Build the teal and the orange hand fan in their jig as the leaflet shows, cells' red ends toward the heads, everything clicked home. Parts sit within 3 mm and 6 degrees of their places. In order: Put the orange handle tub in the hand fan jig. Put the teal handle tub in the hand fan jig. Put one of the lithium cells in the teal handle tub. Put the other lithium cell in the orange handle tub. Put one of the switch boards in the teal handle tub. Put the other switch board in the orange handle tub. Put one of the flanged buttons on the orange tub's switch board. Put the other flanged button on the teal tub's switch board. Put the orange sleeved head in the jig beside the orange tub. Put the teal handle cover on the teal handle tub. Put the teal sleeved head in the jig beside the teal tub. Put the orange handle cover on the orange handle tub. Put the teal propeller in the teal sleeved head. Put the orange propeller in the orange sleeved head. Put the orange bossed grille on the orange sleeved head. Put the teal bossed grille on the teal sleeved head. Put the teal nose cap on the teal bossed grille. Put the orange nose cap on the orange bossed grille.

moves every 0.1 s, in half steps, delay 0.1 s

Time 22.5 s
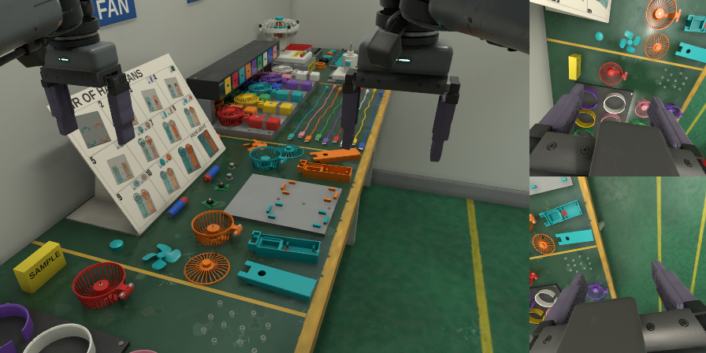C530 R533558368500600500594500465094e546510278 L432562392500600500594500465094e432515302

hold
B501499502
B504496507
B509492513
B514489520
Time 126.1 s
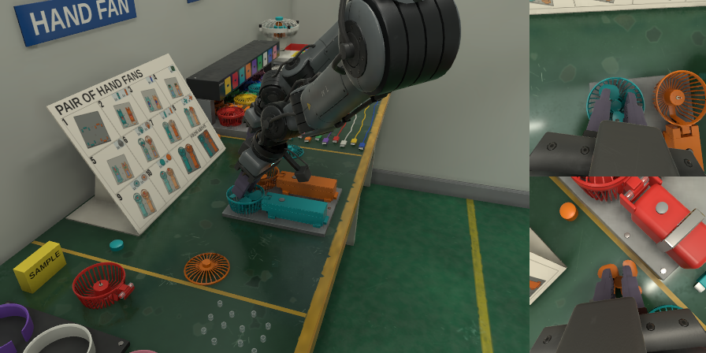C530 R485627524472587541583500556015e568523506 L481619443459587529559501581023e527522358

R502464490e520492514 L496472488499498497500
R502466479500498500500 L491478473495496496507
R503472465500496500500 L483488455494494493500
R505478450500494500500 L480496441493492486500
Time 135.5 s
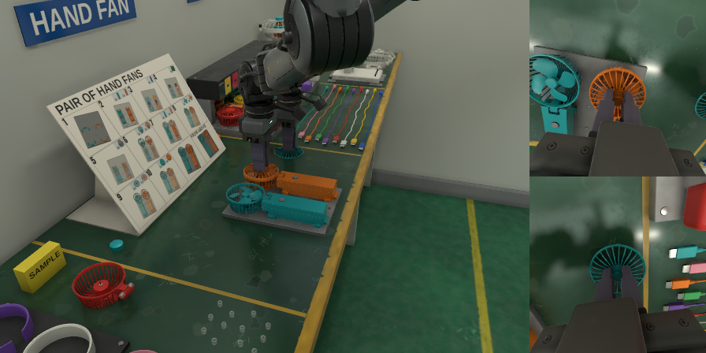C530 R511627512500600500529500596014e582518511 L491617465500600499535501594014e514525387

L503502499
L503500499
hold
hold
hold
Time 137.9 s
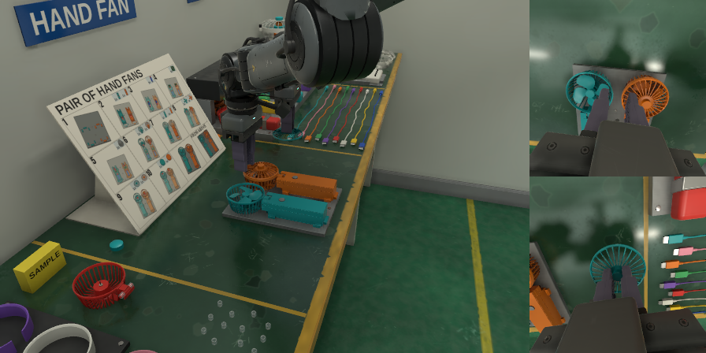C530 R509611508500600500529500596014e588516508 L480610453499600500545500589032e514525376

R472490429 L425514419500532500500
R464496411500502500500 L424512420500534500500
R458496395500504500500 L424512420500534500500
R455494385500504500500 L424512420500536500500e475496475
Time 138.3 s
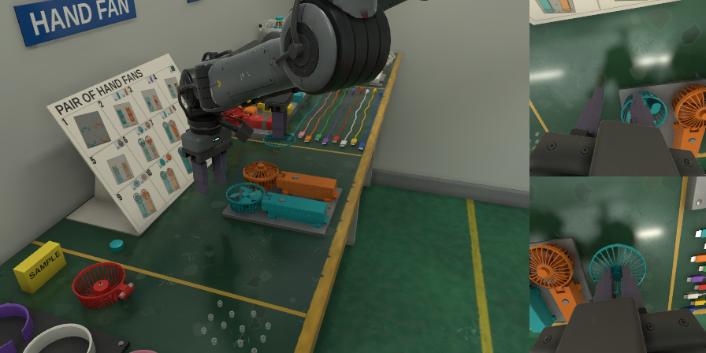C530 R502609491500600500531500595014e584518507 L463613436499600500566500575040e513525368

R455494381499504502500 L425512419500536500500
R452494382499504502500 L422512420500532500500
R454496383498504499500 L428512426500528500500
R455496385 L436510434500526500500
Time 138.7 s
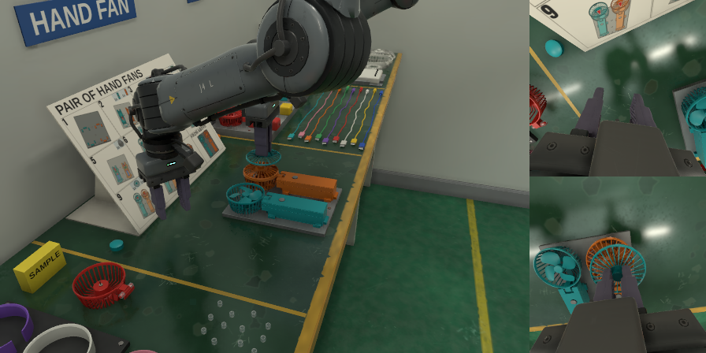C530 R492608465500600500534500594014e570522504 L446616418500600500583500556040e507524363

R461498398500502500500 L440508446500520500500
R468500417 L446508462498514499500
R480506447 L448506479500510500500
R489512472 L450504491500506500500
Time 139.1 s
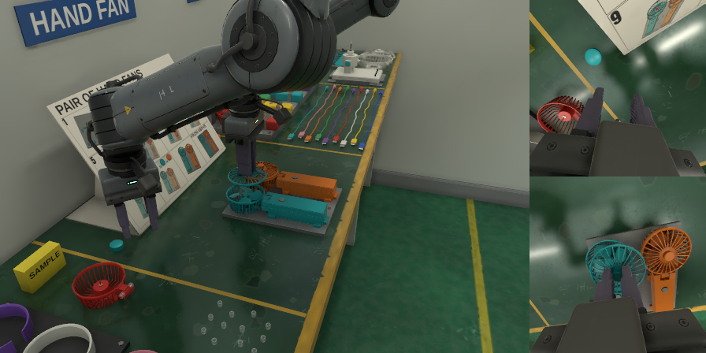C530 R483608444500600500535500594014e555525495 L433618408500600500590500543040e498523362

R497510490 L450502506
L453500520499502502500
L459500522
L467500519500500500500
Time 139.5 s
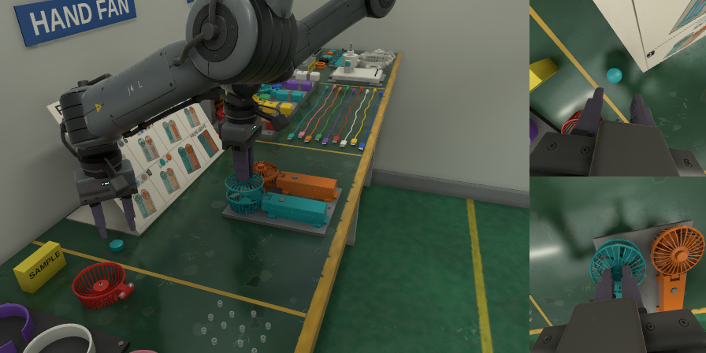C530 R483609442500600500535500594014e552525493 L422618410499600500591500541040e488522366

R500500500 L482498512
L495498507
L502502501
hold
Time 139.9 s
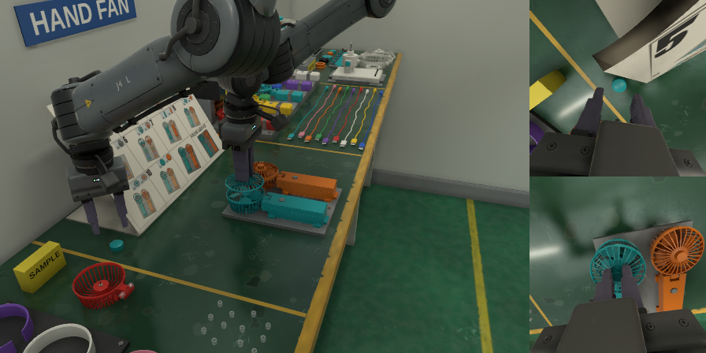C530 R483609442500600500535500594014e552525493 L419618412500600500591500541040e484521369

R500502500 L500502500
R500512500 L503514499
R500520500 L504530500
R500522500 L502538501
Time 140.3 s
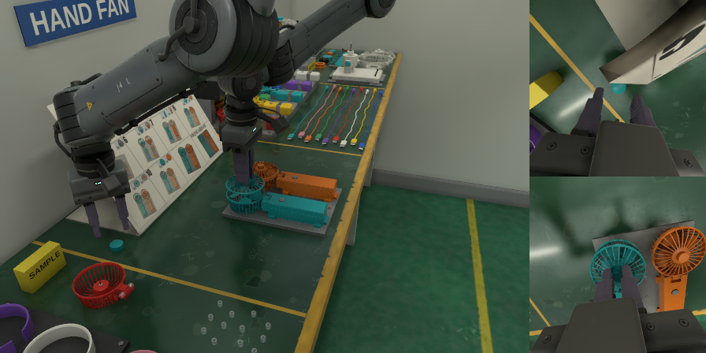C530 R483611442500600500535500594014e552525492 L419621412500600500591500541040e483521370

R500518500 L501542503
R500514500 L502536501
R500512500 L500524500500500500475
R500512500 L500512500
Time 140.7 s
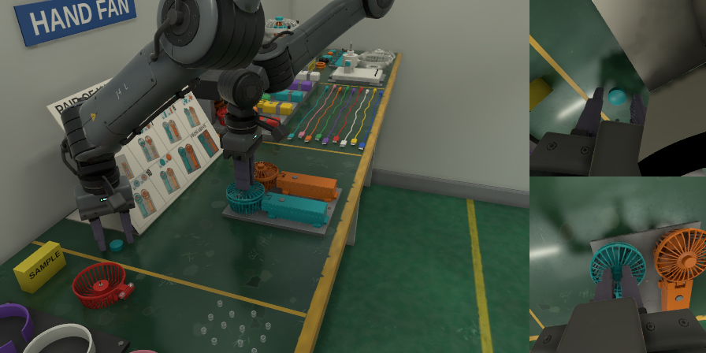C530 R483615442500600500535500594014e551525491 L420629412500600500591500541040e479520373

R502512501
R501516503
R503520503
R504522501
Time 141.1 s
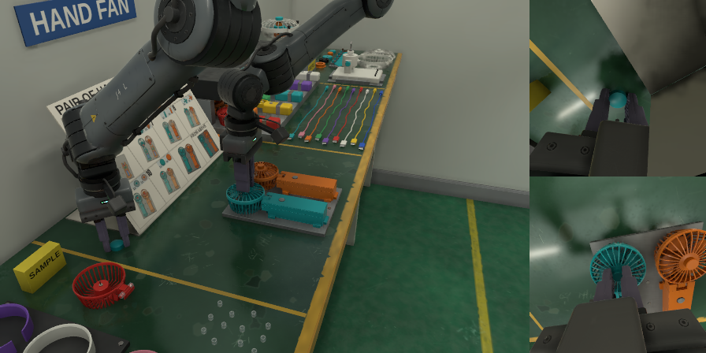C530 R483616442500600500535500594014e550525491 L420630412500600500591500541025e478519374

R505526504e494502504
hold
R506520502
R504510501500502500500
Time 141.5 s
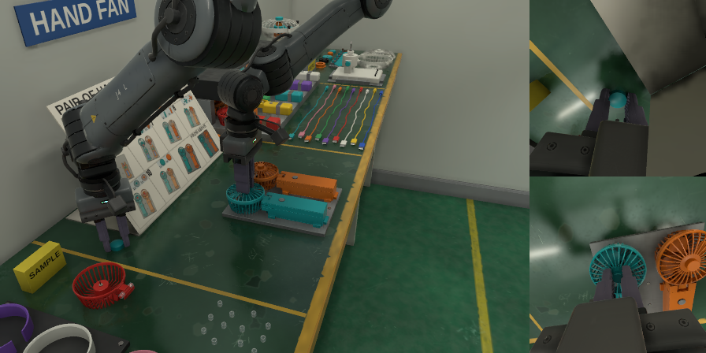C530 R483617442500600500535500594014e550525491 L420630412500600500591500541024e479519374

R502502501
R502500501
hold
hold
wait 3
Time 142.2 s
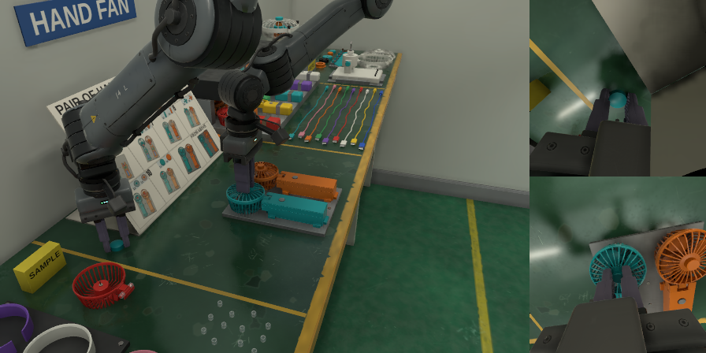C530 R483617442499600500536500593014e550525492 L420630412500600500591500541024e479520374

L499500502
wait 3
R501498498
R501496498500500500512
hold
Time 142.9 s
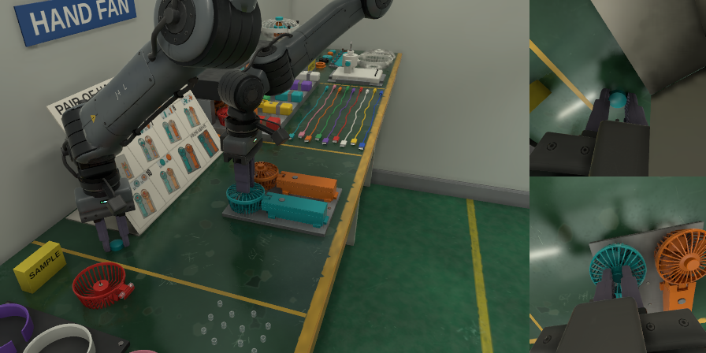C530 R483616442499600500536500593014e550525492 L419630412500600500591500541024e478519374

hold
hold
hold
hold
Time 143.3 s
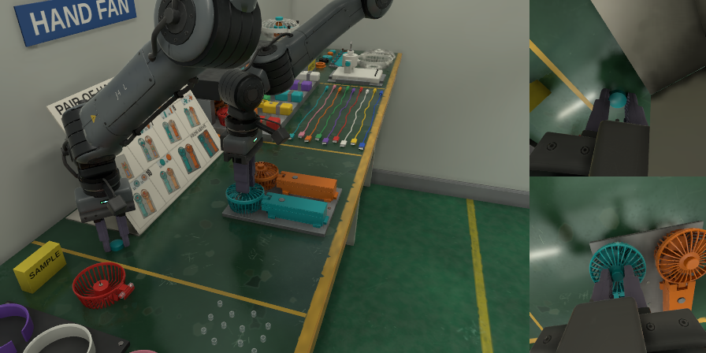C530 R483616442499600500536500593026e550525492 L420630412500600500591500541024e478519374

R499496502 L500498500
R500480500 L502484501
R500460500 L504470501
R502442501 L513466505500496500500
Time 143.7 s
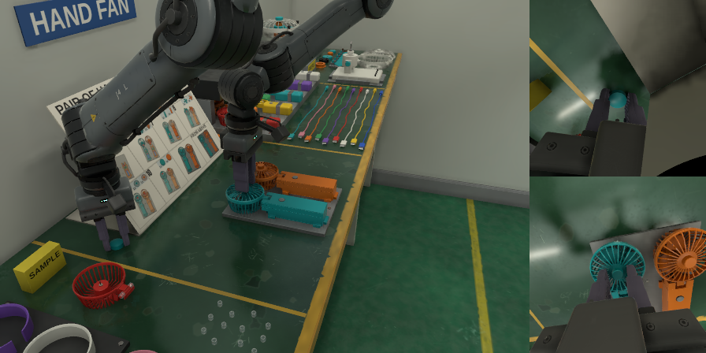C530 R483614442499600500536500593026e551525492 L420628412500600500591500541024e479520373

R500432506500498500507 L527470513500492500500
R500438517501496498500 L549474524500488500500
R496454526501494498500 L567476533500482500500
R495474541500492500500 L583476539498472499500
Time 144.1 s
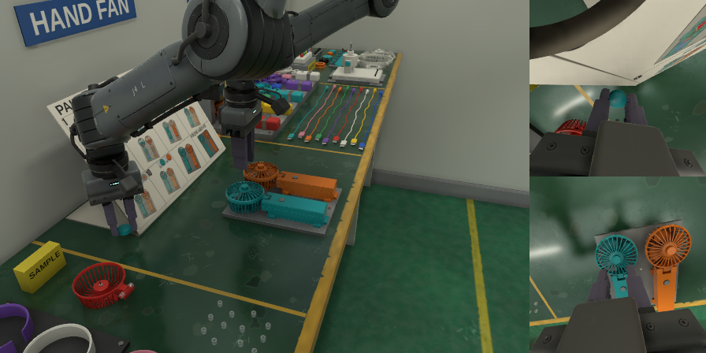C530 R483600444500600500534501594027e555525495 L426621415499600500589500546024e488522369

R494492554502486501500 L592476545498464499500
R493512572503478499500 L595478548500460500500
R488526585503472499500 L593478548500460500500
R488532596503466499500 L595478548500460500500
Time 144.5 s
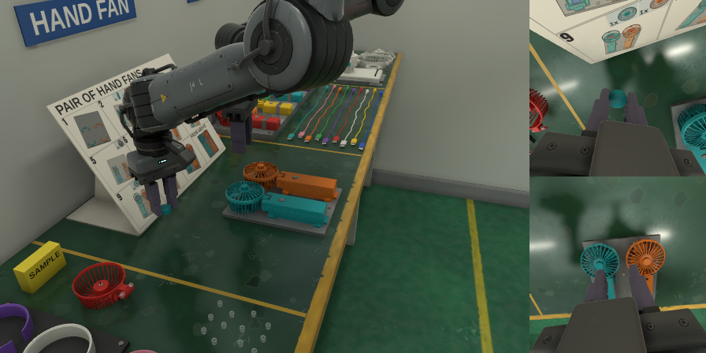C530 R481598456500600500524500597033e559525498 L446616424500600499574501567024e505525368

R485534604504460500500 L596478546500460500500
R485534604504456500500 L596478546500462500500
R486534602504454501500 L592478545500464500500
R486532602504454501500e483492554 L583482541501472498500
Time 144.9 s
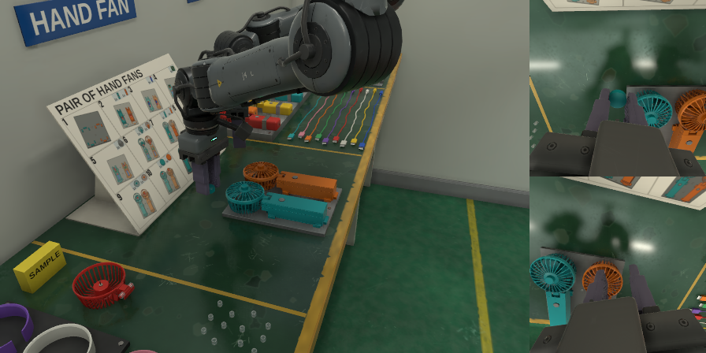C530 R479605478500600503494497600033e560524504 L467610435500600499550501587024e516524365

R486532602504454501500 L568490535501482498500
R483532603504454501500 L543500521500490500500
R484534601504454501500 L522508511500494500500
R484534601504456501500 L509508504
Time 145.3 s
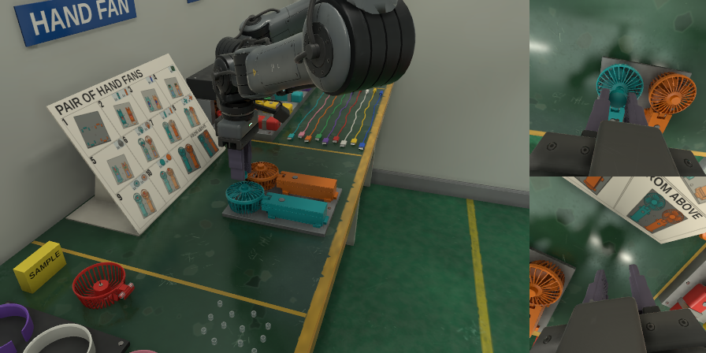C530 R476613501498600506459494591033e555522516 L482608442500600500535500594024e518524364

R485534604504460501500
R484530595503466503500
R481526581501472503500
R474520567501480503500
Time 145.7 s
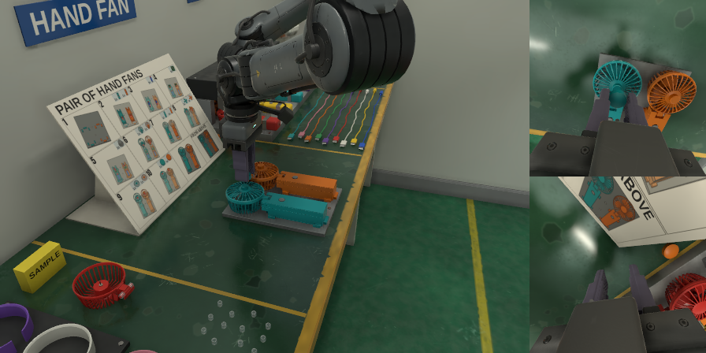C530 R472620523494600507433491574033e548517529 L483609442500600500534500594024e519524365

R462516554502484501500 L498500499
R452510535
R444504521
R450502512500500500500
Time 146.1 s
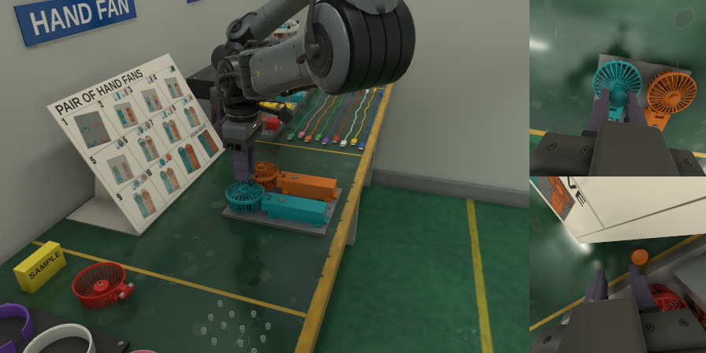C530 R464624535493599507425490565033e537515532 L483609442500600500535500594024e519524365

R459500505
R478500502
R494500500
hold
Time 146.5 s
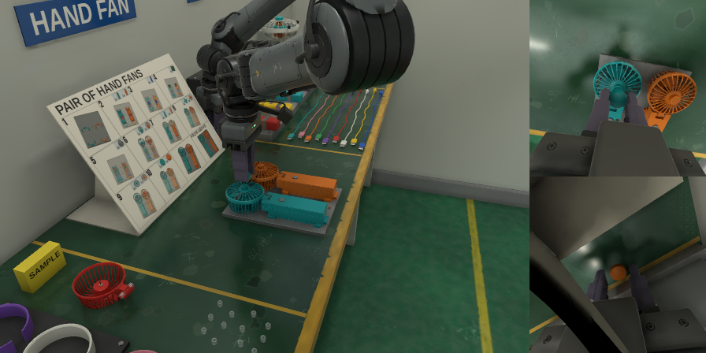C530 R456624537493600507425490565033e527513529 L483609442500600500535500594024e519524365

hold
R501508503
R503516503 L497500501
R502522501
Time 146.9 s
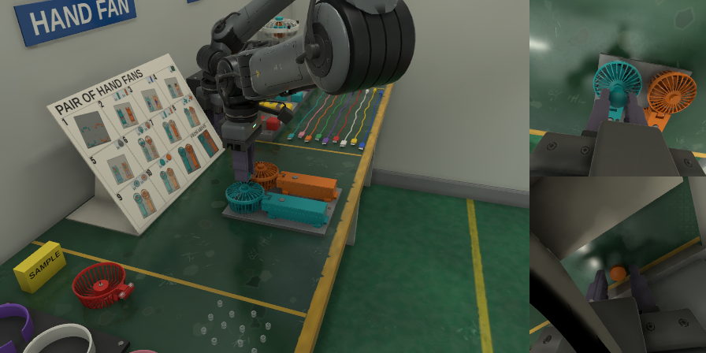C530 R456625537493600507425490565033e527513529 L483609442500600500535500594024e519524365

R500524500
R498514499
hold
R502500501
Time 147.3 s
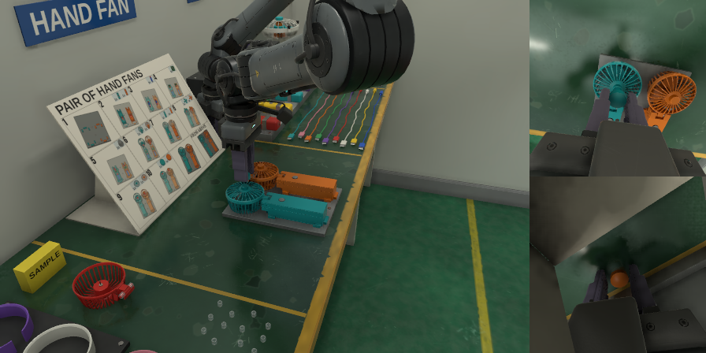C530 R456629537493600507425490565033e523513527 L483609442500600500535500594024e518524365

R503502499500500500488
R500500500
hold
hold
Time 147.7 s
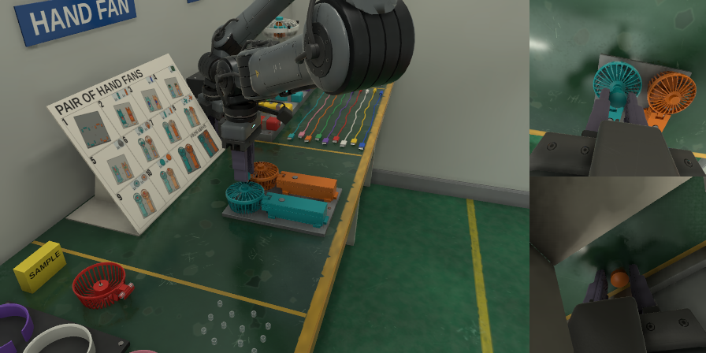C530 R456629537493600507425490565033e523513527 L483609442500600500535500594024e518524365

hold
hold
R500500500500500500495
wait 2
R516500493 L500510500
R532498485 L500520500
R544498481 L501520498
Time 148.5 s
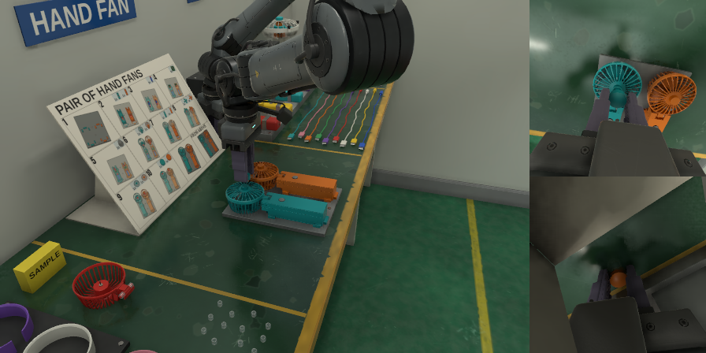C530 R457629537493599507425490565025e525514527 L482610442500600500535500594024e518524366

R543500478 L500516500
R540502481 L498512499
R534502485500500500510 L500508500
R519502490500500500508 L500506500
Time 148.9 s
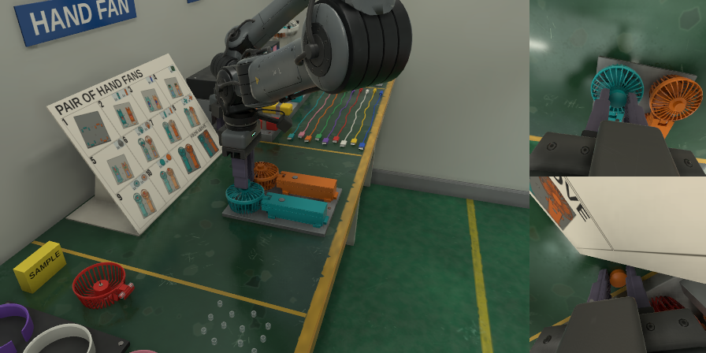C530 R466629532493599507425490565025e537516529 L483614442500600500534500594024e518524367

L500504500
hold
hold
hold
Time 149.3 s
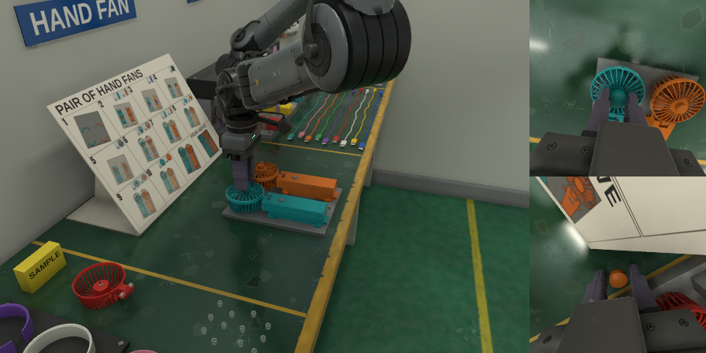C530 R469629531493599507425490565035e539516530 L483615442500600500535500594024e518524367

hold
R500500500
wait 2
R502490501498498499507 L500510500
R503476503495494496500 L501516498
R504464506495492491500 L500516500
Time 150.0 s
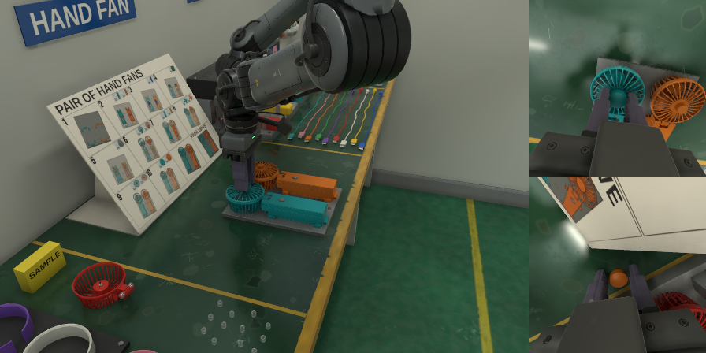C530 R469628531493600506424490565033e540516530 L483615442500600499535500594024e518524368

R502458505493490491500 L501520498
R502462505493490491500 L501522496
R502470505494494493500 L501524496
R499484502497498497500 L501524496
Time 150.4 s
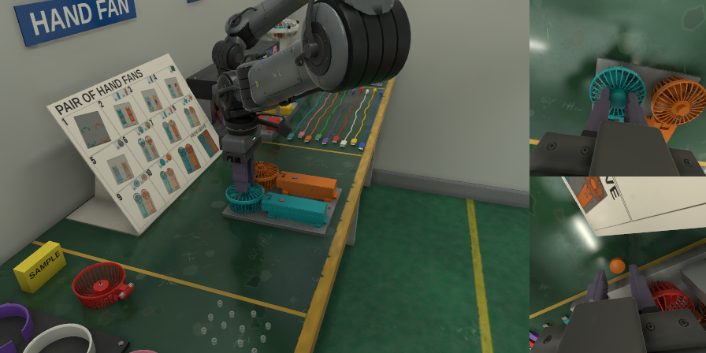C530 R470620532499600501419498559033e540514533 L483616442500600500535500594025e518524368

hold
L501510496
R502498501 L501502498
L501500498
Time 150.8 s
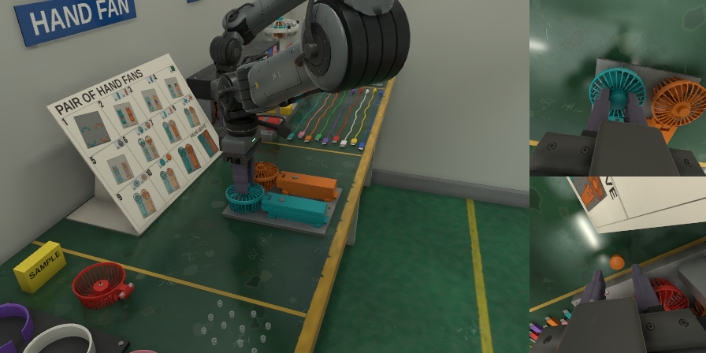C530 R470618532500600500419500559040e539514533 L482616442500600500535500594024e518524368

hold
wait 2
L500498500
L500496500500500500510
hold
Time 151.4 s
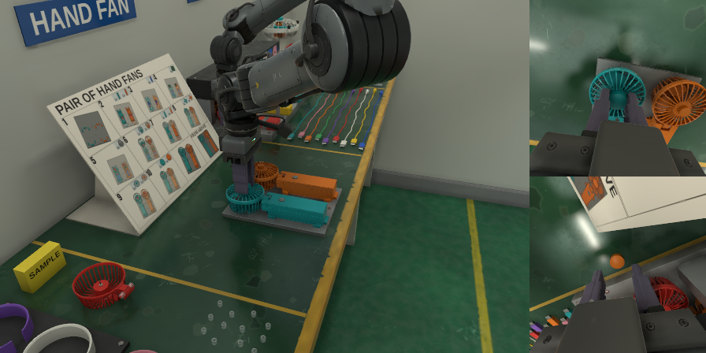C530 R470618532500600500419500559040e539514534 L483616442500600500534500594024e518524368

hold
hold
hold
hold
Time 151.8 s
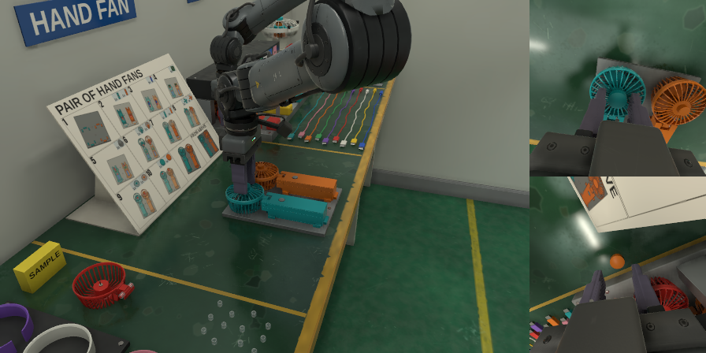C530 R470618532500600500419500559040e539514534 L483616442500600500535500594034e518524368

R500504500 L500498500
R500516500 L500484500
R501528498 L503470499
R501536498 L506466491
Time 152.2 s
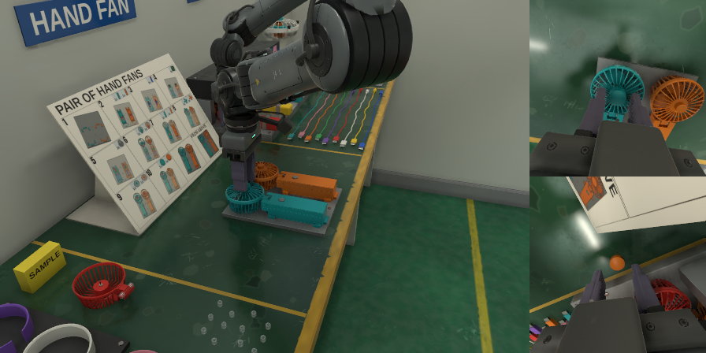C530 R470620532500600500419500558040e538514533 L483613442500600500535500594034e519524367

R500538500 L509466482498500499525
R500534500 L515462472
R500528500500500500475 L522458459
R501516498 L532456446
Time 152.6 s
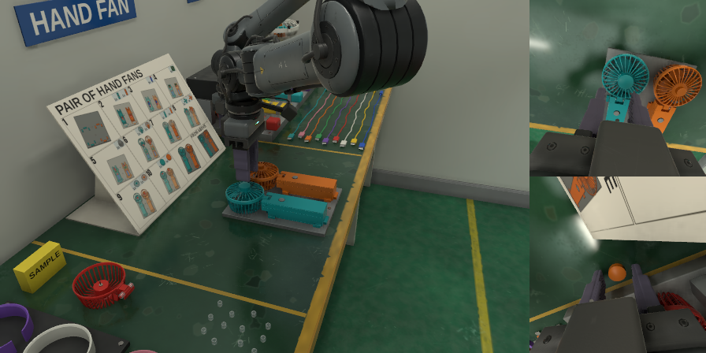C530 R470628532500600500419500558040e534515530 L485605437500600499535501594037e520523361

L537452435
L539446427502500501500
L542444426
L534456440
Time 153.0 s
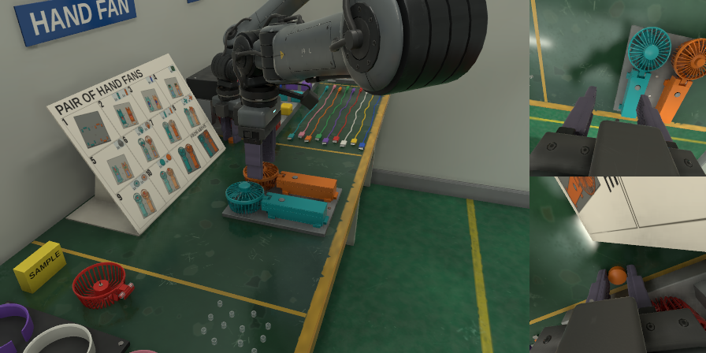C530 R470629532501600500419501558025e533515530 L493593423500600500535500594059e525517344

L522472461
L511486483
hold
hold
